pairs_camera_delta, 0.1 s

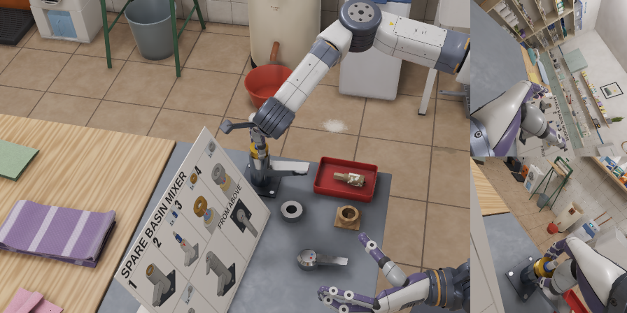R 60 -22 1504, 4 68 73, -15 -72 68, 39, tips 15 20 124, 24 74 125, 6 73 125, -10 42 56, -22 42 51. L 186 184 1018, -78 -52 35, 62 -71 35, 96, tips 15 12 123, 21 -106 124, 4 -106 125, -13 -107 122, -28 -104 102. Camera 1218, -7 -68 -73

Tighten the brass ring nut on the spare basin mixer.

R: position x=+0 y=-1 z=+1 rotation rx=+1.1 ry=+20.1 rz=+20.9 grip=-15 thumb thumb_x=+4 thumb_y=+37 thumb_z=-13 index index_x=-2 index_y=-19 index_z=-5 middle middle_x=+0 middle_y=-17 middle_z=-6 ring ring_x=-1 ring_y=+0 ring_z=+1 little little_x=+0 little_y=+0 little_z=+0 | L: position x=+0 y=+0 z=+0 rotation rx=+0.0 ry=+0.1 rz=+0.1
